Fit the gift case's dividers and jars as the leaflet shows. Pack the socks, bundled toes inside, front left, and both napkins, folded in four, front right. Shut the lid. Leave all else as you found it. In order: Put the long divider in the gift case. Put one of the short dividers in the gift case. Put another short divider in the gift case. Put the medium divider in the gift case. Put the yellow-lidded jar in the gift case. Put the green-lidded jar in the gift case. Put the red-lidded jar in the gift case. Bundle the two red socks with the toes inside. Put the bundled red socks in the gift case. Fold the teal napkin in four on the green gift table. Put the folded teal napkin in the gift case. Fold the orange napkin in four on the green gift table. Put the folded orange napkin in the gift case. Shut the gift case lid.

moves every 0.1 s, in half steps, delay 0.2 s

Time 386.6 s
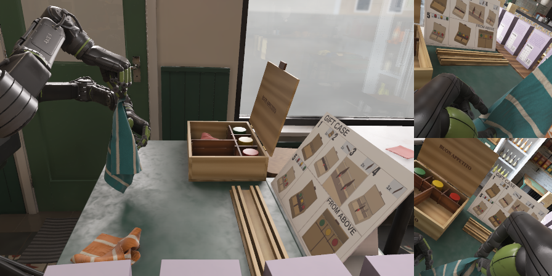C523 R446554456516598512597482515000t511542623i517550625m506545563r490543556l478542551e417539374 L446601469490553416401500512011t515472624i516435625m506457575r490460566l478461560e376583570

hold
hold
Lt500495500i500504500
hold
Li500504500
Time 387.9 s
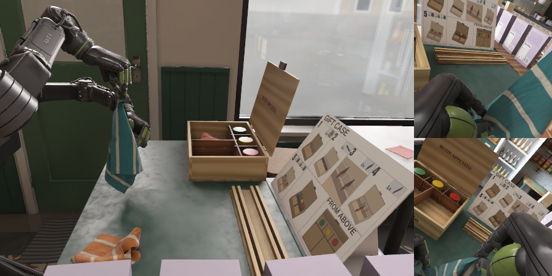C523 R446554456516598512597482515000t511542623i517550625m506545563r490543556l478542551e417539374 L446601469488552416401500514000t515461624i517446626m506457575r490460566l478461560e377584570

Lt500493499i501506498
Lt501495498i501505498
Lt501488495i502512496m500500498r500500498l501500498
Lt502482493i503518493m500500497r500500497
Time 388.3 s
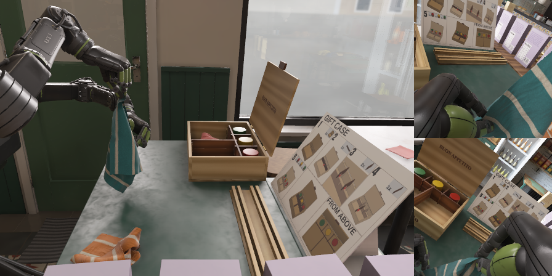C523 R446554456516598512597482515000t511542623i517550625m506545563r490543556l478542551e417539374 L446601469488552416401500514000t515461625i517446626m506457575r490460566l478461560e377584570

Lt502480492i503519492m500500497r500500497l501500497
Lm500500497r500500497
Lm500500497r500500497l501500498
Lm500500497r500500497l500500498
Lm500500497r500500497l500500498
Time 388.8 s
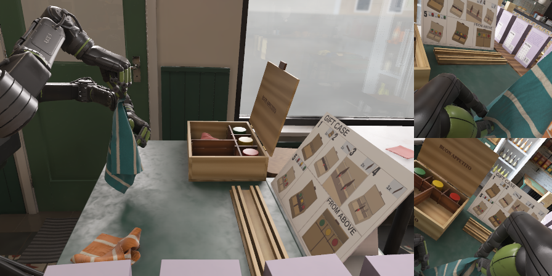C523 R446554456516598512597482515000t511542623i517550625m506545563r490543556l478542551e417539374 L446601469488552416401500514000t515461625i518448626m506457571r490460562l479461557e377584570

Lm500500497l500500498
Lm500500497r500499497l500499498
Lm500500497l500499498
Ll500499498
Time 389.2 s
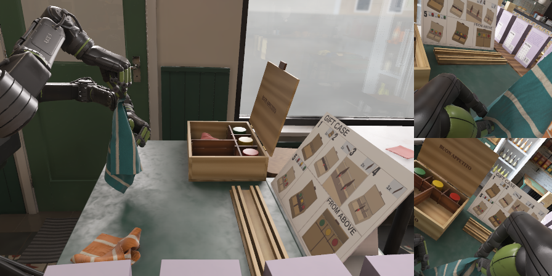C523 R446554456516598512597482515000t511542623i517550625m506545563r490543556l478542551e417539374 L446601469488552416401500514000t516461625i518448626m506457566r490460559l479461554e377584570

Lm500499498r499499499
Ll500499499
Lm500499499r500498499
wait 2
L496496502503498499500
L496494509504498498500
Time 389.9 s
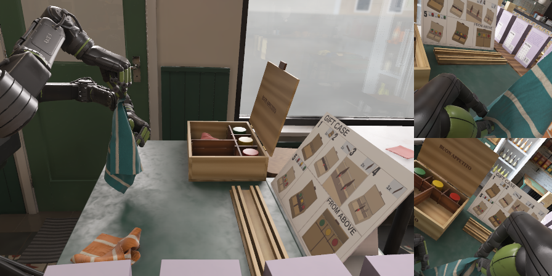C523 R446554456516598512597482515000t511542623i517550625m506545563r490543556l478542551e417539374 L446601469488552416401500514000t516461625i518448626m506455563r490457556l478459551e377584570

R498500496 L495492516504498498500
L495490523505498496500
R497502493502500501500 L494488527508498495500
R497502493 L493486529509496497500
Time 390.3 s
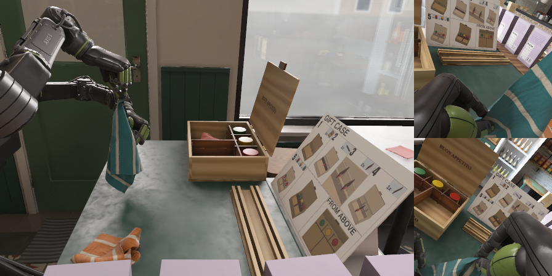C523 R446555456516598512597482515000t511542623i517550625m506545563r490543556l478542551e417539374 L446600472490555417401501512000t516461625i518448626m506455563r490457556l478459551e375583571

R497502493503500499500 L493484529509496497500
R497504493503500499500 L493482529511498498500
R498504492 L493480526511498498500
R498504492502500501500 L492480523512496496500
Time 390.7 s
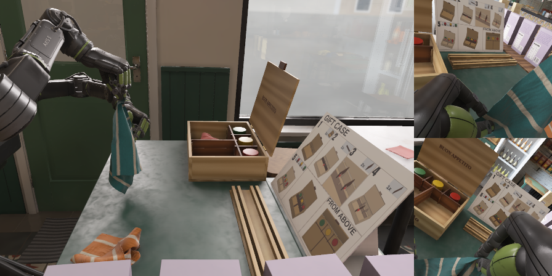C523 R446555455516598513597482515000t511542623i517550625m506545563r490543556l478542551e417540372 L445598479494561421401503510000t516461625i518448626m506455563r490457556l478459551e371580574

R497504491 L493480522512496496500
R497504491503500499500 L493476522512496496500
R497504491504500501500 L493474522514498497500
R495506490 L491474521515498495500
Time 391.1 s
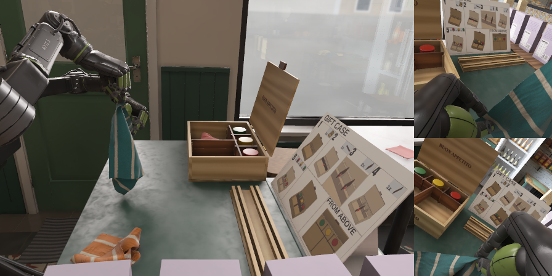C523 R446557454515598514597482515000t511542623i517550625m506545563r490543556l478542551e417542370 L444594485498568426400505507000t516461625i518448626m506455563r490457556l478459551e367577575

R495508490502500501500 L492472519515496495500e493478503
R495508490503500499500 L491468518517496496500
R496506488504500501500 L492468516517496496500
R496506488 L493468514517496496500
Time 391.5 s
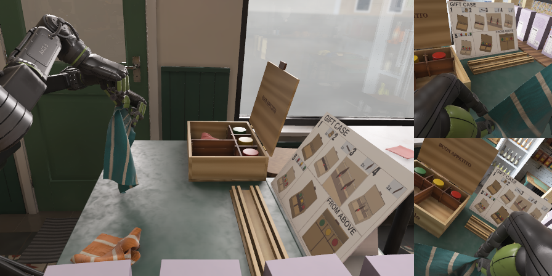C523 R445559452515597517597482515000t511542623i517550625m506545563r490543556l478542551e417543368 L443589490502575434400507505000t516461625i518448626m506455563r490457556l478459551e365573577

R495508490504500501500 L492466512517496496500
R495508490 L492466509518496495500
R495508490503498499500 L491466506519496496500
R495508492504498501500 L492466505519496496500
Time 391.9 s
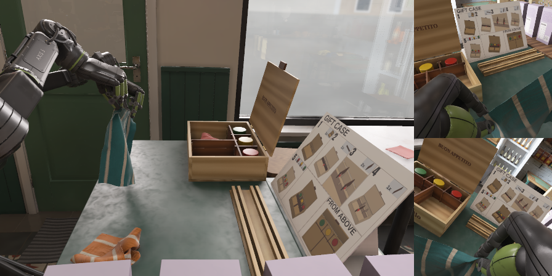C523 R444561450515597520597482514000t511542623i517550625m506545563r490543556l478542551e417546365 L442582494506583445400509503000t516461625i518448626m506455563r490457556l478459551e365569576

R495508492 L492466505518496495500
R495508492503500502500 L492464505518496495500
R493508493504498501500 L492464502519496496500
R493508493504498501500 L493464500519496496500
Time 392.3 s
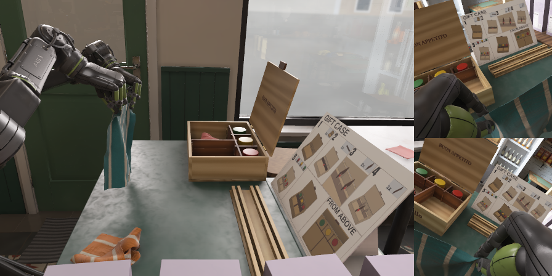C523 R444563449514596522597482515000t511542623i517550625m506545563r490543556l478542551e416548362 L440575496511590457401513502000t516461625i518448626m506455563r490457556l478459551e368565575

R495508492504498501500 L494464498518496495500
R496508495504498501500 L494468498517498496500
R496506495 L494476498513498499500
R498502496502500501500 L495484497508498498500e503480495
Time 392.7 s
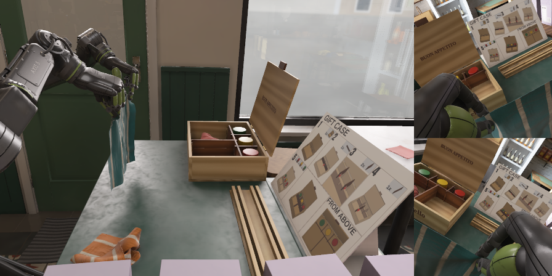C523 R443565448513596526597482516000t511542623i517550625m506545563r490543556l478542551e416551359 L440568498515594470401516501000t516461625i518448626m506455563r490457556l478459551e372560573

Le498488499
R497498498
hold
L498498499
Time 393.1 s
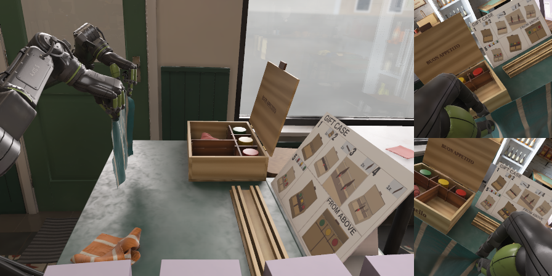C523 R443566448513596527597483516000t511542623i517550625m506545563r490543556l478542551e416552358 L439566498516596476401517501000t516461625i518448626m506455563r490457556l478459551e374556571

hold
hold
hold
hold
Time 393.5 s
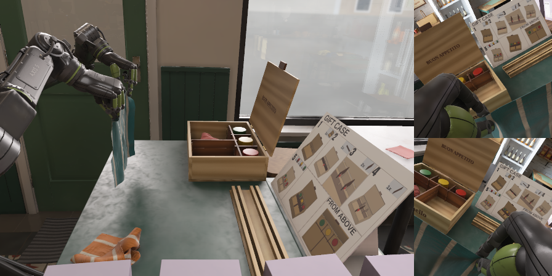C523 R443566448513596527597483516000t511542623i517550625m506545563r490543556l478542551e416552358 L439566498516596476401517501000t516461625i518448626m506455563r490457556l478459551e374557571

hold
hold
hold
hold
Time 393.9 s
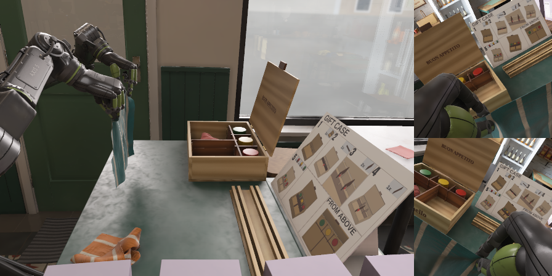C523 R443566448513596527597483516000t511542623i517550625m506545563r490543556l478542551e416552358 L439566498516596475401517501000t516461625i518448626m506455563r490457556l478459551e374557571

R492498497 L492500497
R487500498 L485502497
R478504497499500502500 L478504497499500502500
R472506496 L472506496501500503500
R470510495501500503500 L470510495501500503500
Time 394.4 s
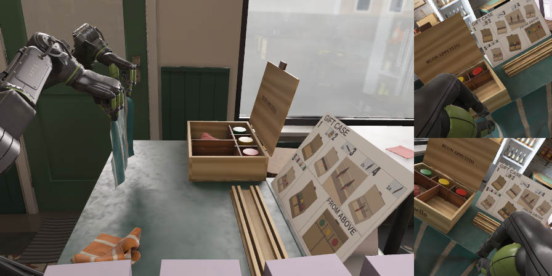C523 R442566448513596527597483516000t511542623i517550625m506545563r490543556l478542551e415552358 L438566498516596476401517501000t516461625i518448626m506455563r490457556l478459551e373557572

R473514494501500503500 L472514496501500503500
R476516496499498504500 L476518496501502503500
R482518498 L482520498501502503500
R489520498 L489522498
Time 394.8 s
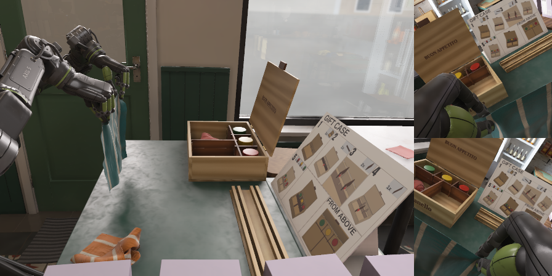C523 R436569447511596527598485516000t511542623i517550625m506545563r490543556l478542551e415552357 L432569497514596475401515501000t516461625i518448626m506455563r490457556l478459551e371557573

R495522497 L497522498
R498526499 L499526497
R501530498 L501528498
R501528498 L503526499
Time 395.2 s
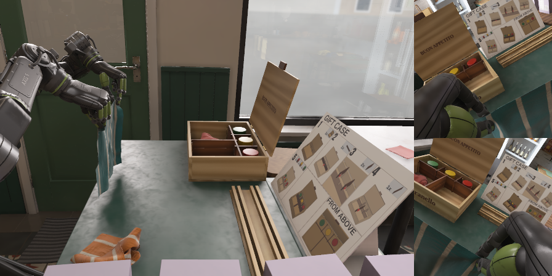C523 R433574447509596526598486517000t511542623i517550625m506545563r490543556l478542551e415555357 L430574497513596475401514501000t516461625i518448626m506455563r490457556l478459551e369560574

R504524498 L504524501
R510522499 L510522499
R516520498 L516520498
R522518500e498506499 L522518500
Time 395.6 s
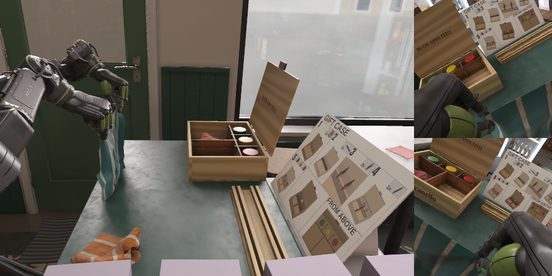C523 R434580447509596526598486517000t511542623i517550625m506545563r490543556l478542551e416559356 L431580497513596475401514502000t516461625i518448626m506455563r490457556l478459551e368562575

R524516499 L525516502
R526516500 L525516502
R524518499 L523516501
R522518500 L523516501
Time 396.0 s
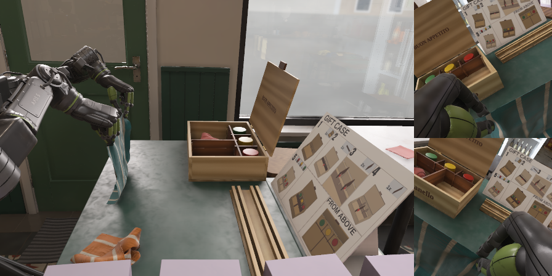C523 R438584447509596526598486517000t511542623i517550625m506545563r490543556l478542551e416561355 L435585497513596475401514502000t516461625i518448626m506455563r490457556l478459551e369564575

R522516500 L522516500
R522516500 L522518500
R521518501 L522518500
R521518501 L521516501
